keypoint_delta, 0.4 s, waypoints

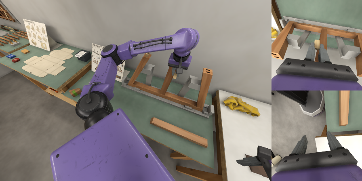R 418 461 -57, -23 97 -12, 38 20 90, 68. L 236 371 395, 22 96 15, -87 12 47, 18. Base. Head 52 54. Camera 742, 0 81 59, 100 0 0

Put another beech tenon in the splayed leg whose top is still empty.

R500500500500500499500500499 L656423479503491522473499540 B500500500
